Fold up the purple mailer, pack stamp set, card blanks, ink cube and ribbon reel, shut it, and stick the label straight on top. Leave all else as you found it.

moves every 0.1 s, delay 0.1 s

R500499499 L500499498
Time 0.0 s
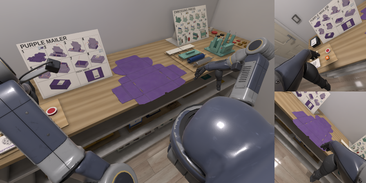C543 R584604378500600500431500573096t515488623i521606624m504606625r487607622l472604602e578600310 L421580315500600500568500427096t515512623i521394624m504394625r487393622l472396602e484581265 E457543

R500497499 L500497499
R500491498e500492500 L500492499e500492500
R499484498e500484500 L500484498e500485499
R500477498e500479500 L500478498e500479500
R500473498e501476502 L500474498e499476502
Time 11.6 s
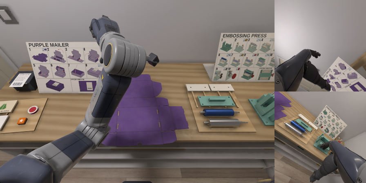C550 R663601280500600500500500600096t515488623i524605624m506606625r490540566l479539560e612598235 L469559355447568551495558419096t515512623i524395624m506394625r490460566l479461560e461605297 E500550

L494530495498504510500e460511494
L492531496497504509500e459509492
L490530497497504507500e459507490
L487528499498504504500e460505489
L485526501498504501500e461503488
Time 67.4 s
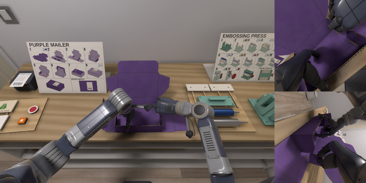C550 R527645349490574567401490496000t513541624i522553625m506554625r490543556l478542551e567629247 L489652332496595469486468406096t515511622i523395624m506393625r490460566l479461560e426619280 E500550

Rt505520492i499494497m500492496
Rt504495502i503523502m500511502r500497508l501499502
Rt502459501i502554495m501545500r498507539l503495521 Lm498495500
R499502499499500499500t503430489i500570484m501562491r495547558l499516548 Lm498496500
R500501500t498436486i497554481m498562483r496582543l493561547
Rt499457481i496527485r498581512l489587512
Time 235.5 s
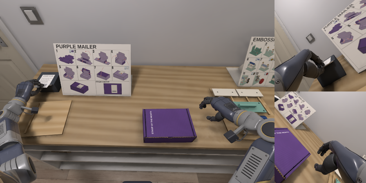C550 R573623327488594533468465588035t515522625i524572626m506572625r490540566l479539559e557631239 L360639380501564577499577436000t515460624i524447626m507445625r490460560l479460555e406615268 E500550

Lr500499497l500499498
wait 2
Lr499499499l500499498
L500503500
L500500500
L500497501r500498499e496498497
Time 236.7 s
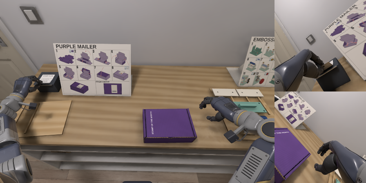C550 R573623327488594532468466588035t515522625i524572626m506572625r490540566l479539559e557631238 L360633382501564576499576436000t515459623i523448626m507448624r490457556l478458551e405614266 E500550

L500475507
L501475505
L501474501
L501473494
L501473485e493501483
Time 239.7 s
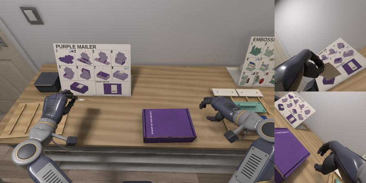C550 R573623327488594532468466588035t515522625i524572626m506572625r490540566l479539559e556631239 L433609334506564576494577436000t514459623i523449626m507447624r490457556l478458551e480622234 E500550

L502500499
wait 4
L499500499
hold
L499500499
L499500499
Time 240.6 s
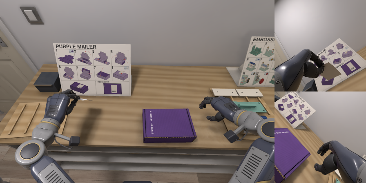C550 R573623327488594532468465588035t515522625i524572626m506572625r490540566l479539559e557631239 L434609334506564576494577436000t514459623i523449626m507447624r490457556l478458551e482621233 E500550

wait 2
B497497500
B490487500
B480474500
B473465500
B471463500
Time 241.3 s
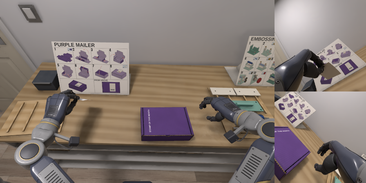C550 R574622326489594532468466588035t515522625i524572626m506572625r490540566l479539559e559631237 L435610333507565576495576436000t514459623i523449626m507447624r490457556l478458551e484621232 E500550

B475467499
B482478499
B493491500
hold
hold
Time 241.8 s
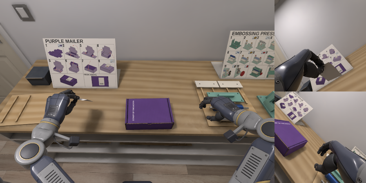C549 R572623328488594533468465588035t515522625i524572626m506572625r490540566l479539559e554631241 L433608335506564577494577436000t514459623i523449626m507447624r490457556l478458551e479621235 E500550

hold
hold
hold
hold
hold
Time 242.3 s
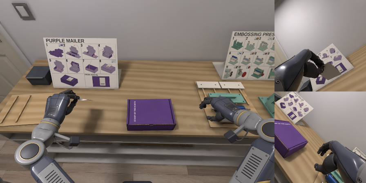C550 R573623327488594533468465588035t515522625i524572626m506572625r490540566l479539559e556631239 L434609334506564576494577436000t514459623i523449626m507447624r490457556l478458551e482621234 E500550

hold
hold
hold
Le493503492
Le486505485
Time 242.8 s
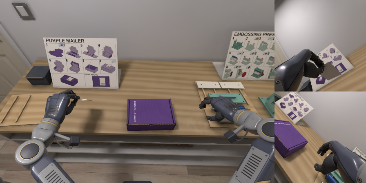C550 R573623327488594532468466588035t515522625i524572626m506572625r490540566l479539559e557631239 L434609334506564576494577436000t514459623i523449626m507447624r490457556l478458551e482621233 E500550

Le483505484
L499500499e484504485
Le484504486
Le485503487
Le485502488
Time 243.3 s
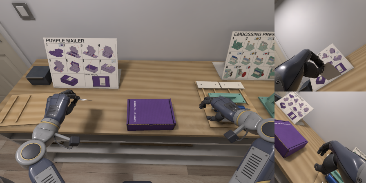C550 R573623327488594532468466588035t515522625i524572626m506572625r490540566l479539559e557631239 L434609334507564576495577436000t514459623i523449626m507447624r490457556l478458551e473624225 E500550

Le485501488
Le486501489
Le486501490
Le486501490
Le486501491
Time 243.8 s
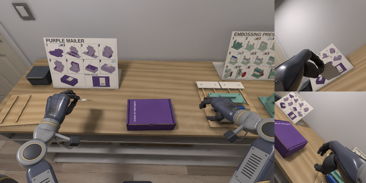C550 R573623327488594532468466588035t515522625i524572626m506572625r490540566l479539559e557631239 L434609334507564576495577436000t514459623i523449626m507447624r490457556l478458551e465624219 E500550

Le486500491
Le485499491
Le485499491
Le485499491
L499500498e484499492
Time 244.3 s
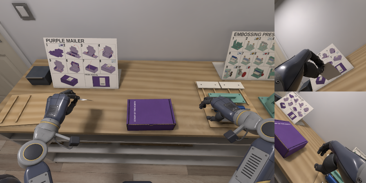C550 R573623327488594532468466588035t515522625i524572626m506572625r490540566l479539559e557631239 L434609334507564576494577436000t514459623i523449626m507447624r490457556l478458551e457624214 E500550

Le484498492
L501500500e484498493
R500499500500497499500 L510500509500501500500e487502504
R500499501499494499500 L522500520500502500500t502490497e492508517
R499499503498491498500 L535500528500503500500e493510525
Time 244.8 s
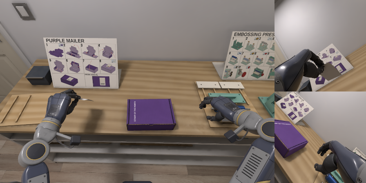C550 R573622327488594532466466588035t515522625i524572626m506572625r490540566l479539559e558631239 L436609336507564576494577436000t514459623i523449626m507447624r490457556l478458551e449624212 E500550

R499499505498488497500 L546500532500504500500
R499499505498486497500 L552501530500504500500
R499499504498487498500 L553501524
R498499503498488498500 L551501516501501500500
R498499503499489498500 L549501510
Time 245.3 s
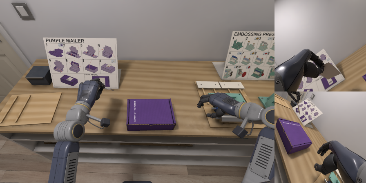C550 R572622329486596525446471579035t515522625i524572626m506572625r490540566l479539559e575627241 L461610352512565575490576436000t514459624i523449626m507447624r490457556l478458551e446629227 E500550

R498498503499490498500 L545502504502499500500
R498498503499491498500 L539501496503498500500
R498499502499492498500 L535501491504497500500
R498499502499492498500 L534501489504497499500
R497499503498491498500 L538501485505496499500
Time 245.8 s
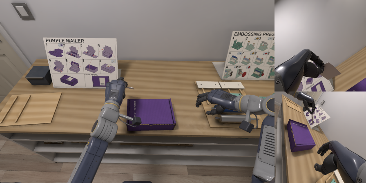C550 R572622331486597520431476568035t515522625i524572626m506572625r490540566l479539559e585623245 L485611353510562578491579439000t514459624i523449626m507447624r490457556l478458551e443630233 E500550

R497499504498490498500 L543502481507495500500
R496499505499489497500 L546502478508494499500
R495499505498488497500 L550504474509493499500
R495499505498487497500 L543507474509494499500
R494499506498487497500e516485517 L529513481507496499500
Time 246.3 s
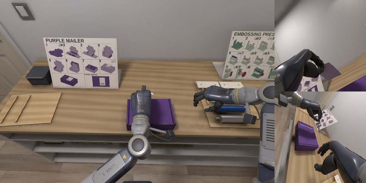C550 R570622334487598513417482553035t515522625i524572626m506572625r490540566l479539559e593617252 L510613343503551586498586449000t514459624i523449626m507447624r490457556l478458551e443631246 E500550

R493499506498487497500 L515519489503498500500
R492498506498487497500 L504520496
R491498506498487497500 L500518498
R490499507498487497500 L498514496
R488499508498487497500 L499511494
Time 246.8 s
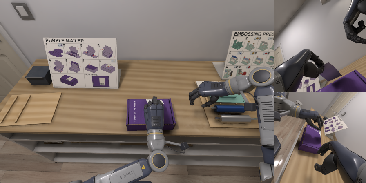C550 R567622337490599506406489531035t515522625i524572626m506572625r490540566l479539559e600609263 L519621337499545589500589455000t514459624i523449626m507447624r490457556l478458551e445630252 E500550

R485499510498487497500 L499509493
R479500512498488498500 L499509491
R471500513498491498500 L499511490
R465503511499495498500 L499512490
R463507505e490501511 L499513490
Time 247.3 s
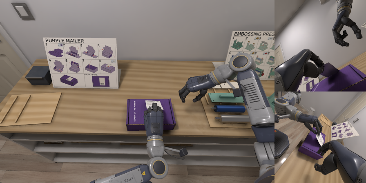C550 R557622344494600500401494509035t515522625i524572626m506572625r490540566l479539559e599602277 L519628333499546589500589454000t514459624i523449626m507447624r490457556l478458551e444631249 E500550

R465508500e491504505 L499515491
R469508499 L500514492
R475507499 L500512494
R481505499 L499510497500499500500
R487503499 L499506498
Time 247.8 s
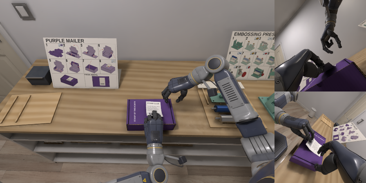C550 R539626345495600500400495507035t515522625i524572626m506572625r490540566l479539559e593604281 L519636329499545589500589455000t514459624i523449626m507447624r490457556l478458551e444631248 E500550

hold
hold
L499499499
hold
hold
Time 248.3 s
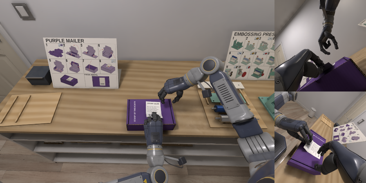C550 R536627345495600500400495508035t515522625i524572626m506572625r490540566l479539559e592605282 L519637329499546589501589454000t514459624i523449626m507447624r490457556l478458551e444631249 E500550

R499499499
R499498499
hold
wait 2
R492500498 L500500499
R484500497 L501500499500498500500
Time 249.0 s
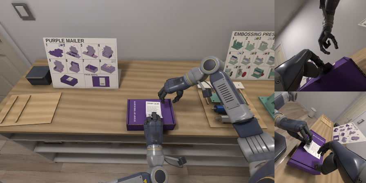C550 R536627345495600500400495508035t515522625i524572626m506572625r490540566l479539559e592605282 L519637329499546589501589454000t514459624i523449626m507447624r490457556l478458551e444631249 E500550

R478501497
R474503497 L500499500500498500500
R473506497 L500499499500498500500
R475508498 L501499499
R481510498e494502502
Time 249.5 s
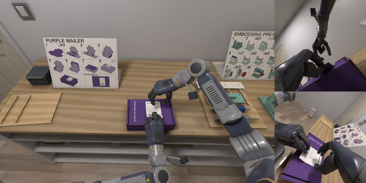C550 R523629344495600500400495508035t515522625i524572626m506572625r490540566l479539559e588606284 L519637329496546589502589454000t514459624i523449626m507447624r490457556l478458551e446630252 E500550

R487511499e497502500
R493507499
hold
hold
hold
R500504499
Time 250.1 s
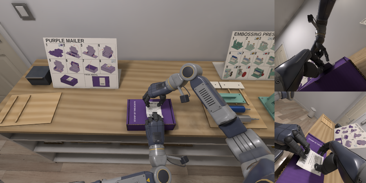C550 R518633344495600500400495508035t515522625i524572626m506572625r490540566l479539559e586607284 L520637329496546589502589454000t514459624i523449626m507447624r490457556l478458551e446630252 E500550

R501509499
R501511499
R500510499
R499509499
R499507499
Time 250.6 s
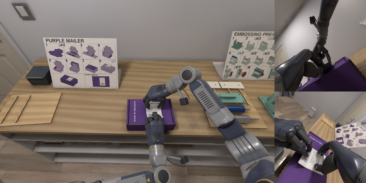C550 R519638344495600500400495508035t515522625i524572626m506572625r490540566l479539559e585609283 L520637329496546589502589454000t514459624i523449626m507447624r490457556l478458551e446630252 E500550

R499506499
R500508499 Lt502489496i499507497
R499509499t500499500
R499511499
Rt499498500 Li498505498
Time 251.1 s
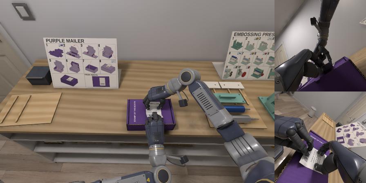C550 R519640345496600500400496508034t515523624i524572626m506572625r490540566l479539559e585610283 L520638330495546589502589454000t515460624i524450625m507448624r490457556l478458551e446630253 E500550

R500511499
Rt499498501
R500511499 Lt501487496i498507498m499508496
Ri499499500 Lt501490497i499505498m499506497
Rt500503500i499497499m500497499r500500499l500500499 L499498499t500497499i500502499m500502499
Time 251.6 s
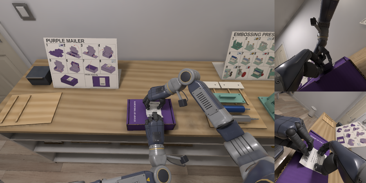C550 R519640345496600500400496508034t516522624i524572626m506572625r490540566l479539559e585610283 L520638330496546589502589454000t515460624i524449626m507448624r490457556l478458551e446630253 E500550

Rt500505499i499496499r500500497l501500497 L499496499t500501500i500498500m500499500
L499495500t500501499i500496500m500497500
Rt500503500i500499500r500500497 L499496499t500501499i501494500m500495500
Rt499504500r500500497l500500498 L499497498t500502499i501493500m500495500
Ri500499500l500500498 L500496497t500505499i501488501m500493501r500502504l500501504
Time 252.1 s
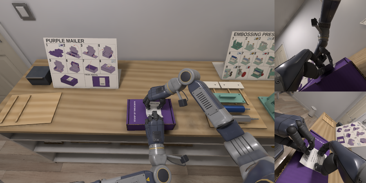C550 R519640345496600500400496508031t516523623i523569625m507570624r490540563l479539557e584610283 L519636330496546589502589454002t515465625i523450626m506446624r490457556l478458551e446630253 E500550

Rr500500497l500501498 L500497496t500504499i500489500m500494501r500501504l500501503
Rl501501498 L500498494i500493500r500502507l501502506
Rr500501498l500501498 L500499491r500500504l500500503
Rt499503500 L501499489r500500504l500500503
Rr499501499l500501499 L501498486t500495498m500499500r500500502l500500502
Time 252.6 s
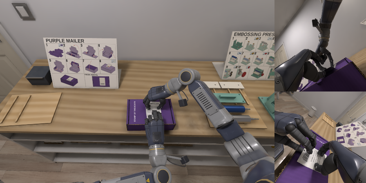C550 R519640345496600500400496508031t516523623i523569625m507569624r491540559l479540554e585610283 L519636329495546589502589455021t515474625i524438625m506438625r490459562l478460556e446631252 E500550

Rt499500501i500501500m500501501r499501500l500501500 L501498485500500500500r500500502
Rt498498501l500500501 L501499485t500494498
Ri500502501r500500502l500499502 L502500485r500501501l501500501
Rt497495502m500503502r500500503l501499502 L502499486t500494499r500501501
R500510500500500500500l501499503 L502499487t500494499
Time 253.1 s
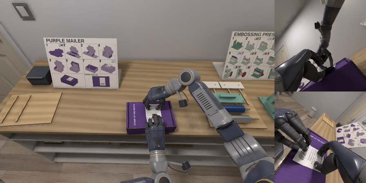C550 R519640344495600500400495507026t519528623i524569625m507568624r490541559l478540554e585610282 L519636323495545589502589455020t515472624i524438625m506438625r490459565l478460558e445631251 E500550

Ri500502500r500500503 L500501493t500498500r500500501l500501501
Rl500500502 L499501499t500501501
hold
Rr500500501l500500501
hold
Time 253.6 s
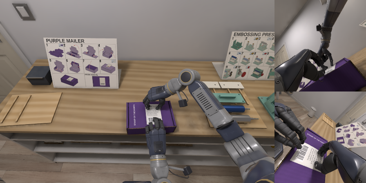C549 R519640345495600500400495508027t518528623i523571625m506568624r490541563l479540557e585610283 L520636320495545589502589455016t515469624i524438625m506438625r490460566l479461560e445631250 E500550

Rr500499501l500500501
L500500501
Rr500500501 L500500502
hold
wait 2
R500506499 L496501496
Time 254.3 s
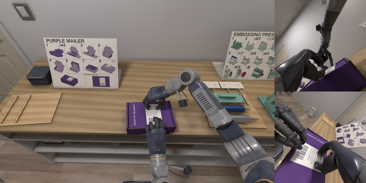C549 R519640345495600500400495508027t518528623i523571625m506568624r490541565l478540558e585610283 L520636321495545589502589455016t515469624i524438625m506438625r490460566l479461560e445631251 E500550

R500501500 L493501491499501499500
R498496500500498500500t497494501 L489500485498502499500
R497492501500496501500 L485499480498502500500
R497495502500497501500m500501500r500500501l500500501 L483499478499502500500
R498502503 L484501480499502500500
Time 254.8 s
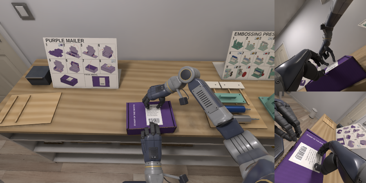C550 R518638345495600500400495505033t516523624i523571625m507571625r490541565l478540558e584609284 L515636314497548588501588452016t515469624i524438625m506437625r490460566l479461560e440631239 E500550

R499506502 L487506483498502500500
R499507501l501499501 L490512487
R499507500 L494519494500501500500
R500508499t499500500 L498523500
L499520505
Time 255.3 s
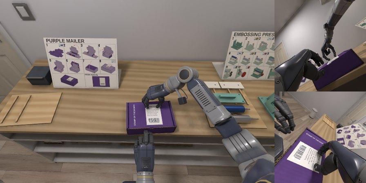C550 R518640347495600500400495504034t516522624i523571625m507571625r490541566l479539560e584609285 L509641307500550587500587450016t515469624i524438625m506437625r490460566l479461560e434628227 E500550

Rt499499501 L499514507
R499504499 L500509507
R499500498t498499501 L500505506
R500496490 L499502503
R501493481t498499501e507505488
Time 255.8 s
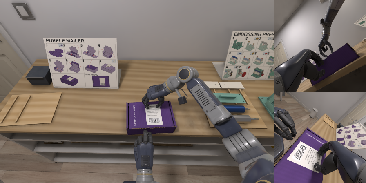C550 R518639346495600500400495504034t515522625i523571625m507572625r490541566l479539560e584608285 L509649310500550587500587450016t515469624i524438625m506437625r490460566l479461560e435629229 E500550

R501494473t500499500
R501498470t501500500
R501502476
R500505484
R499507492
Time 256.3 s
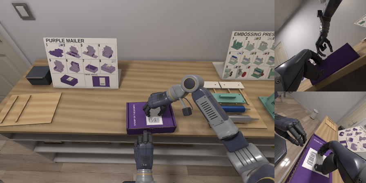C550 R519638333495600500400495504035t515521625i523571625m507572625r490541566l479539560e586614276 L509648310500550587500587450016t515469624i524438625m506437625r490460566l479461560e435629229 E500550

R500508498
R500506499
R500507499
hold
R499506499
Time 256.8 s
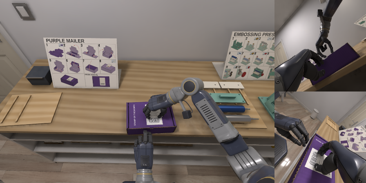C550 R519640332495600500400495504034t515522624i523571625m507572625r490541566l479539560e585615274 L509649310500550587500587450016t515469624i524438625m506437625r490460566l479461560e435629230 E500550

R499503499t500499500
R499499498
R500495493
R500493486
R500496484
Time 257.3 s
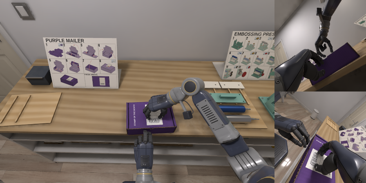C550 R519639330495600500400495504035t515522624i523571625m507572625r490541566l479539560e586615272 L509649310500550587500587450016t515469624i524438625m506437625r490460566l479461560e435629229 E500550

R500501486
R500506491
R500508497e501501496
R499507499
R500506500
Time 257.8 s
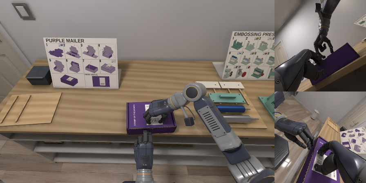C550 R519640325495600500400495504035t515522624i523571625m507572625r490541566l479539560e585618268 L509649310500550587500587450016t515469624i524438625m506437625r490460566l479461560e435629229 E500550

hold
R499505500
R499501500
R499497500
R499492499
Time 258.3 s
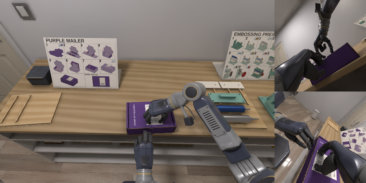C550 R519640325496600500400496504034t515522624i523571625m507572625r490541566l479539560e586618268 L509649310500550587500587450016t515469624i524438625m506437625r490460566l479461560e435629230 E500550

R500487499
R500484499
R499485499
R499491499
hold
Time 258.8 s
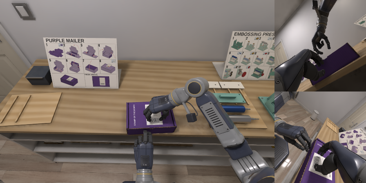C550 R519633325495600500400495504035t515521624i523571625m507572625r490541566l479539560e587616271 L509648310500550587500587450016t515469624i524438625m506437625r490460566l479461560e435629229 E500550

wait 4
L500499498
hold
hold
L499500499
hold
R504494499 L499500500
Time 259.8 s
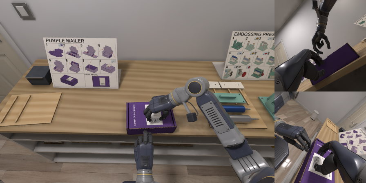C550 R519633325495600500400495504035t515521624i523571625m507572625r490541566l479539560e587616271 L509648310500550587500587450016t515469624i524438625m506437625r490460566l479461560e435629229 E500550

R513484500 L499500503
R527476501 L500500505
R542472501 L500499506
R552474501e523485495 L499499506
R557480502e525483492 L499499507
